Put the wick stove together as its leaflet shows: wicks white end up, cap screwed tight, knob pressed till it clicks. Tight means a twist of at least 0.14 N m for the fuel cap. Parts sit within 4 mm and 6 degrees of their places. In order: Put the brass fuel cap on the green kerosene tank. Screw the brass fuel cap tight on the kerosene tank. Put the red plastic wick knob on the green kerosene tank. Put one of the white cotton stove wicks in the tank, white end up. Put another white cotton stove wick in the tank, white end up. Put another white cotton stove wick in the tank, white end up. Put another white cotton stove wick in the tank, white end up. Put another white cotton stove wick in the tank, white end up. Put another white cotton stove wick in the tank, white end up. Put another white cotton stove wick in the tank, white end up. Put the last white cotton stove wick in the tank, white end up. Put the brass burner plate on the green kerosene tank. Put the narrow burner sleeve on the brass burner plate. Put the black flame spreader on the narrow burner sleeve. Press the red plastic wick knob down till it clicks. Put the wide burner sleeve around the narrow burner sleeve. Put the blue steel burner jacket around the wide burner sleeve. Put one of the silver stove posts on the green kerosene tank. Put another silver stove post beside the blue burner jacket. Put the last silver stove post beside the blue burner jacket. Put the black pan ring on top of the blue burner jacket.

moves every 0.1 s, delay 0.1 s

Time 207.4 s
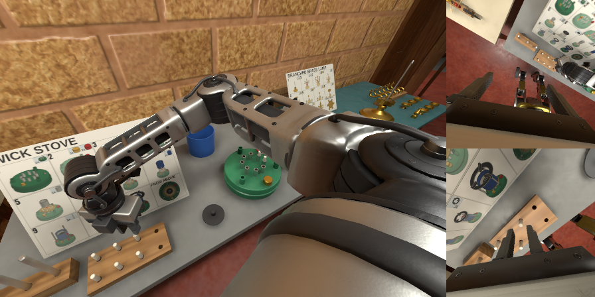C541 R439618298500600499600500494026e499543335 L400528253500600500570500572110e397495185 E454541

R500515501
R500516500
R500517499
R500516500
R500511500
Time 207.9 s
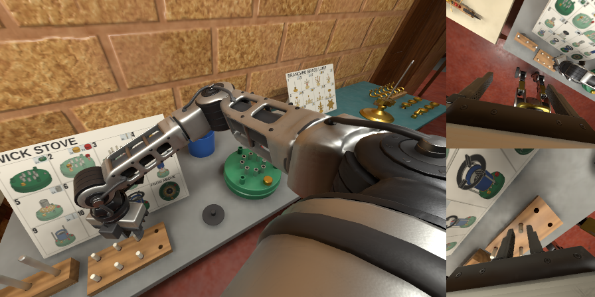C541 R439627298500600500600500494026e497548333 L400528253500600500570500572110e397495185 E454541

R500505500
R500502500
hold
hold
R500499500500500500474
